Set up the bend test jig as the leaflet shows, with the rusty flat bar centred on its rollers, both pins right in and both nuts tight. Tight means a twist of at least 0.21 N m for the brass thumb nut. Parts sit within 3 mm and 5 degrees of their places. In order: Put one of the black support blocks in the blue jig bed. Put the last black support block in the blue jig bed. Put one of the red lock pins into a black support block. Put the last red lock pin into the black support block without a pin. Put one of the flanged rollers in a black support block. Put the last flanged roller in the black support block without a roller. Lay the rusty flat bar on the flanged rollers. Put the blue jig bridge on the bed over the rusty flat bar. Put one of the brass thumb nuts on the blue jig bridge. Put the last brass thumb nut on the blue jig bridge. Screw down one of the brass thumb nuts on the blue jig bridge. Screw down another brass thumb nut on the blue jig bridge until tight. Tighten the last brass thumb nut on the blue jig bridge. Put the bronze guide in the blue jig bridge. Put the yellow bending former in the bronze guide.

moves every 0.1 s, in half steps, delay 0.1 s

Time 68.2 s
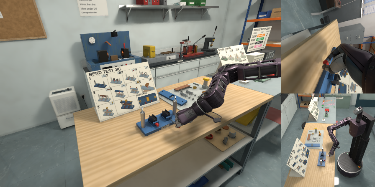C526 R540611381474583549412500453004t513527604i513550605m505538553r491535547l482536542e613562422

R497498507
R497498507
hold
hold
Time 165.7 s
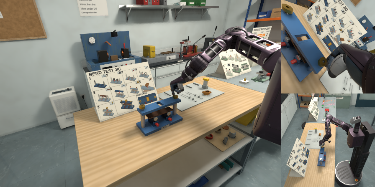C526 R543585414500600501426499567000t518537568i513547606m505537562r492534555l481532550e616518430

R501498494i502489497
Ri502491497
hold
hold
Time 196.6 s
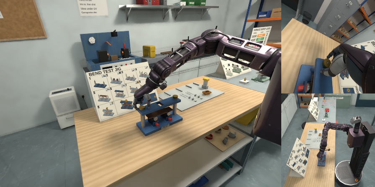C526 R496585386500600500400500498024t513514604i513565606m505536562r491535553l482533548e578519411

hold
Rr500500502l500500501
Rl500500502
hold
R502488498r500499501
R504470499
R513458503500494500500
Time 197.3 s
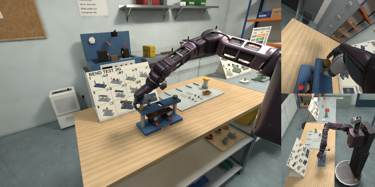C526 R496584386500600500400500498024t513514604i513565606m505536562r491534555l482533550e579518411

R529460512500480500500
R543470520500468500500
R548480527500462500500
R550488526500460500500
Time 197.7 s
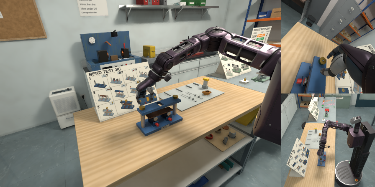C526 R502577389500600500401500483024t513514604i513564606m505536562r491534556l482533550e587518418

R550494526500460500500
R552496524500460500500
R552496526500460498500
R552498524500462498500e540526525
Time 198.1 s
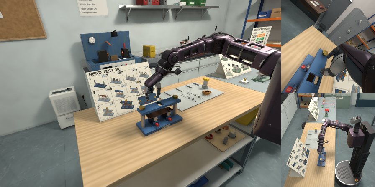C526 R512576395499600500409499458024t513514604i513564606m505536562r491534556l482533550e597525426

R550500525502462500500
R550500525502460500500
R552500524500460498500
R550502526500460498500
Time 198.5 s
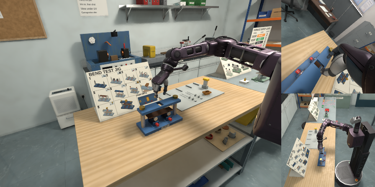C526 R522576400499600500424500435024t513514604i513564606m505536562r491534556l482533550e604530430

R550504526500460500500
R550506526500460500500
R550508525500462500500
R550516525502464498500e520512506
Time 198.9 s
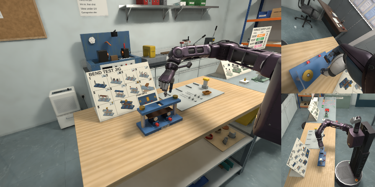C526 R533577406499600500444499417024t513514604i513564606m505536562r491534556l482533550e610535432

R546524523502470498500
R536534517502478498500
R518538507
R506532501
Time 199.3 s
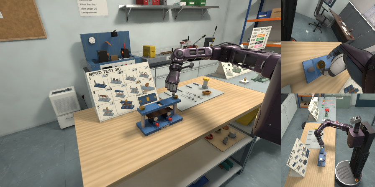C526 R541582411500600500460500408024t513514604i513564606m505536562r491534556l482533550e613538433

R499518496500500500500
hold
hold
hold
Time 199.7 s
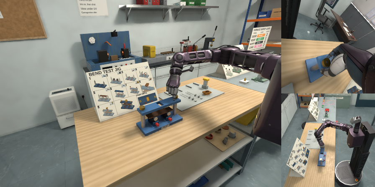C526 R541586411500600500461500408023t513514604i513564606m505536562r491534556l482533550e613540433

R499498496500490500500
R501498496500480500500e487490497
R499498496500476500500e476482495
R499498496502478500500e478478494
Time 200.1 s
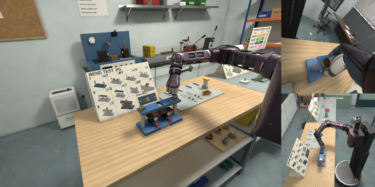C526 R541585410500600500471500404023t513514604i513564606m505536562r491534556l482533550e611538432

R499500496502486500500
R502498498
R502500498500498500500
hold
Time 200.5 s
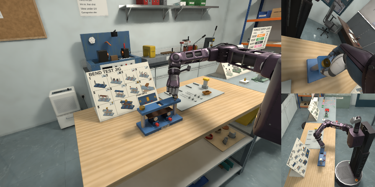C526 R541585410500600500477500403023t513514604i513564606m505536562r491534556l482533550e609537432

hold
Re498490498
Rt500505500i500494500
hold
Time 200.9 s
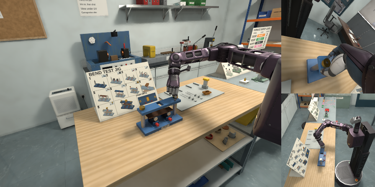C526 R541586410500600500477500403022t513515604i513564606m505536562r491534556l482533550e609536432

hold
R500500498t500504500i500493499
Rt500504500i500494500
Ri500494500
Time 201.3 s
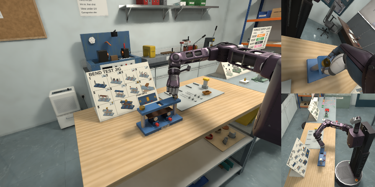C526 R541586410500600500477500403014t513520605i513557606m505536562r491534556l482533550e609536432

Rt501506499i501493498
R500500498t502521494i503480492m500500498r500500498l500500498
Rt504533486i506469484m500500497
Rt504536484i507467482r500500497l501500498
Rt504536483i507465481m500500497l501501498
Rm500500497r500500498
Rr500500498l500500498
Rm500500497r500500498l500500498
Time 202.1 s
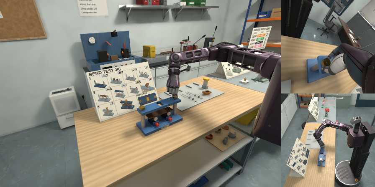C526 R541586410500600500477500403011t513522604i513555605m506537557r492534552l482534547e609536432

R499498496500502498500
R501498496500512498500m500500498r500500498l500500498
R501498496500524500500m500500498r500501498l500501498
R501498496500532502500
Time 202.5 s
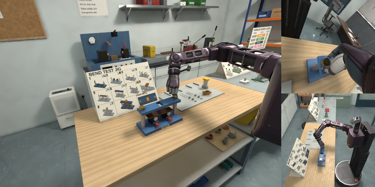C526 R541586410501600500470500405011t512522604i513555605m506537555r492534549l482534544e610535432

R501498496500532500500
R501498496500532500500m500501499r500501499l500501499e526490505
R499498496500530500500
R499498496500520500500t510535483m500501499r500501499
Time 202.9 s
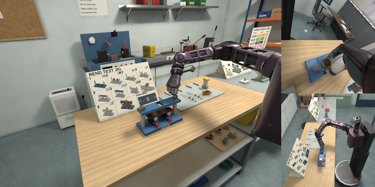C526 R541586410500600500450500413011t507522604i514555605m506537553r492535548l482535543e616534433

hold
hold
Rt513535483i506466481r500501499
R500498498
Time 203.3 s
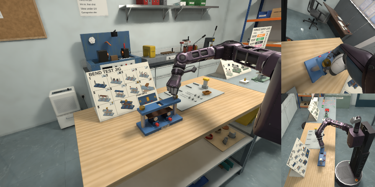C526 R541586410501600499447500415011t507522604i514554605m506538553r492536547l482535543e616534433

R500498498500504502500
R500498498500512502500
R501498496500518500500t512536482
R501498496500520500500
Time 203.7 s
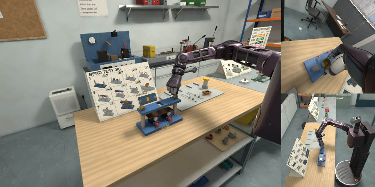C526 R541586410500600499442499419012t509522604i513554605m506538553r492536547l482535543e618533433

R501498496502516500500
hold
R501498496500504500500
hold
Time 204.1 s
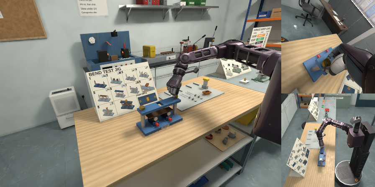C526 R541586410500600500436500423012t509522604i513554605m506538553r492536547l482535543e619533433

Rt513537482i506467482
hold
R501498496500508500500e504490499
R501498496500516500500
R501498496502520500500t514537481i506467482
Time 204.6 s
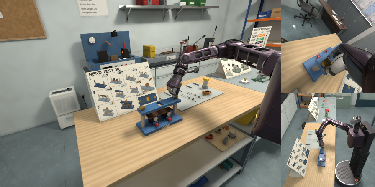C526 R541586410500600499433499426012t509522604i514554605m506538553r492536547l482535543e620531433

R501498496500522500500
R501498496500522500500
R501498496500520500500
R501498496500514500500
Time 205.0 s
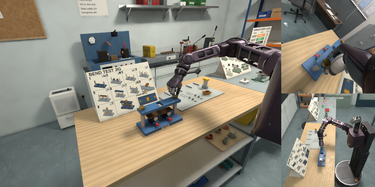C526 R541586410500600500423500436012t509522604i514554605m506538553r492536547l482535543e622530433

Rt516537481
hold
hold
R501498496502510500500
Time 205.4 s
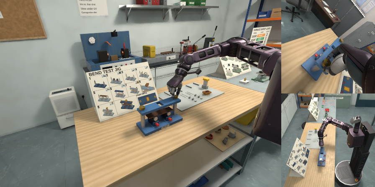C526 R541586410500600499422499438012t510522604i514554605m506538553r492536547l482535543e622530433

R501498496502516500500
R501498496500514498500
hold
hold
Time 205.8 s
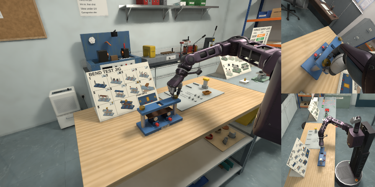C526 R541586410500600499418500443012t510522604i514554605m506538553r492536547l482535543e623528433

Rt513529488i504474488
Rt505511498i500491498
Rt500499500i500501500
Rt500497500i500503500
Rt501495500i500505500
Rt503492500i500510500m500499504r500499504l500499503
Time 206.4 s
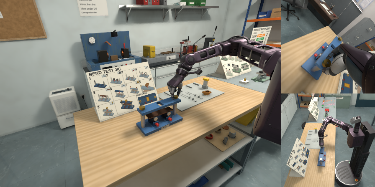C526 R541585410500600499417500444017t509518604i513558605m506538553r492536547l482535543e623528433

Rt503494500i499508500m500500505r500499503
Rt503498500i500504500m500500505r500498506l501498505
Rm500500505r500500503l500499502
Ri500499500m500499504r500500503
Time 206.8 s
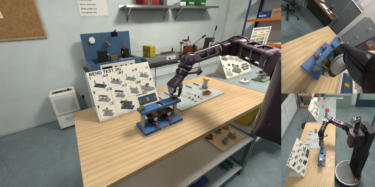C526 R541586410501600499417500444025t512513604i513565605m506537558r492534552l482533547e623528433

Rm500499504r500500502l500500501
Rt500501500
hold
Rr500500501l500500501
R500490498l500500501
R502472500l500500501
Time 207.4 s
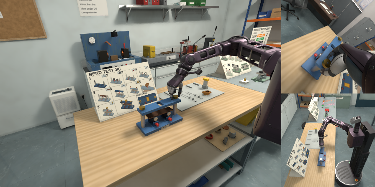C526 R541585410501600499417500444023t512514604i513564605m506536562r492534555l482533548e623528433

R517462511502502500500t500488500i500512500r500499501e524480497
R539466531t500487500i500513500l501500501e547486499
R561482551500506500500e571502500
R576494564500508500500e586518499
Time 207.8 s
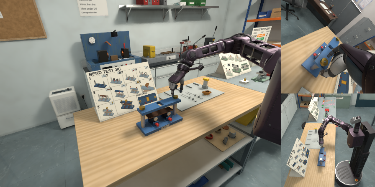C526 R546579414500600500417500445039t512505605i513575606m506536562r492534556l482533549e631526433

R582506571500508500500e587522495
R584510571500508500500e584526491
R584514571500510500500e579522486
R582516571502510498500
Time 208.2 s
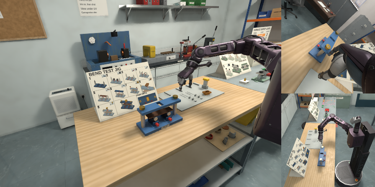C526 R562580428500600500413499450043t512501604i513577605m506536562r492533556l482533550e648531431

R582520571502510498500
R582520571500508498500
R582522571500508500500
R581522569500510500500
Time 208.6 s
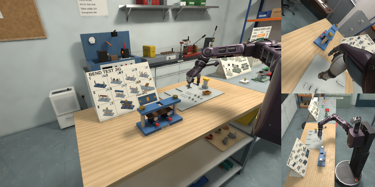C526 R579584443500600499410500456043t512501604i513577605m506536562r492533556l482533550e659536428

R581526569502510500500
R581528569502510498500e524510489
R579532568502510498500e517508492
R577536568502510498500e509508496
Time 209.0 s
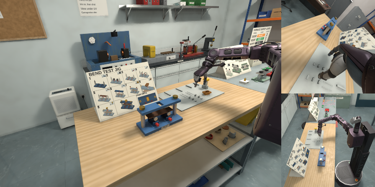C526 R595590457500600500408500462043t512501604i513577605m506536562r492533556l482533550e665538425

R574546564500508500500
R572554563500508500500
R559560551502508500500
R542564536
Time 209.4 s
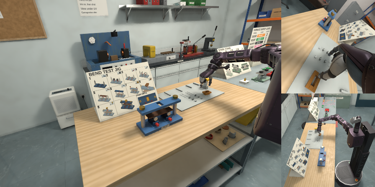C526 R610599470499600499405499467043t512501604i513577605m506536562r492533556l482533550e664542426

R525560521
R510552508502502498500
R502536502
hold
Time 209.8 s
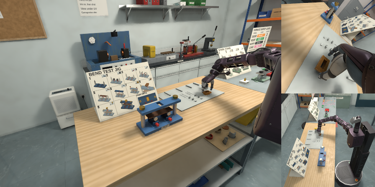C526 R615611474500600500405500469043t512501604i513577605m506536562r492533556l482533550e661545427

hold
hold
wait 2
R497500496500498500500
R497500495t500506500i499496500
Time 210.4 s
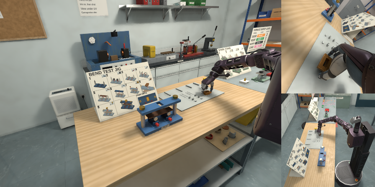C526 R615612474500600500405500470043t512501604i513577605m506536562r492533556l482533550e661546427

hold
Rt500506500i500496500
Rt500505500i500496500
Rt500499500i500496500
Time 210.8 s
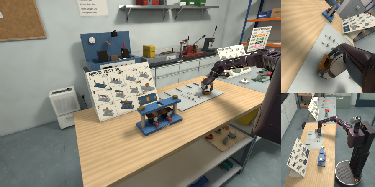C526 R615612474500600500405500469036t512506604i512573605m506536562r492533556l482533550e661546427

Ri500496500
Rt500501500i500499500
Rt501507500i501495500m500500499r500500499
R500496498t501512500i501490500m500500497r500500497l500500498
R500480498t501514499i501488499
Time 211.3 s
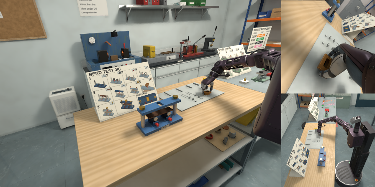C526 R615612474500600500405500469032t512508604i513570606m506536561r492533555l482533549e661546427

R497460495i501488499m500500497
R487436488500508502500t500513499i501487499m500500497r500500498l500500498
R478422480500516502500r500500498
R461416467503526504500m500500497r500500498l501500498
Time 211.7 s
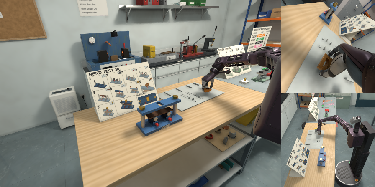C526 R613602472500600500404500473032t512509605i513569606m506536557r492533552l482533547e665542425

R445418452503534504500
R429426441503538504500i501487498m500500497r500500498l500501498
R421438432503538504500
R414452430505538503500
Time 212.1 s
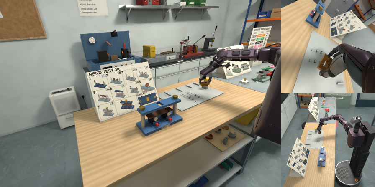C526 R600588462498600503400499497032t512509605i513569605m506537554r492533550l482534545e673540420

R412462428505538503500t502514499m500501499r500501498l500500498
R410468427503538505500
R409474425503538505500
R409480425503538504500e450464526
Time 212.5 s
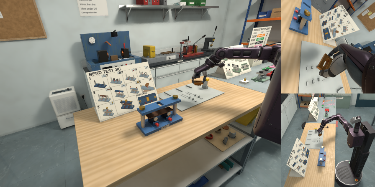C526 R583581448498600507403496523032t513509605i513569605m506537553r492534548l482534543e670539422

R407482425504538501500t500514499m500501499r499501499l500501500e430456537
R410482427504540501500e406454538
R407484423504540501500
R407484425504540501500
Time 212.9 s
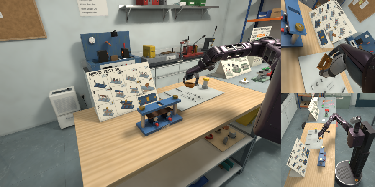C526 R565578434500599511412495547032t513509605i513569605m506538552r491535547l482535543e652530430

R405482423505538503500e351448518
R407486423504538501500e338428496
R407486423506538501500e328410470
R407488425506538499500e329406441
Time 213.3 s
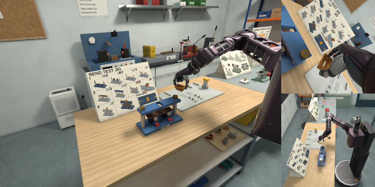C526 R546576420502599514427492568032t513509605i513569605m506538552r491535547l482535543e620517430

R407488425506538499500e336412415
R409492425506538499500e346426395
R411496426504536499500e361442381
R421504432504526499500e387462386
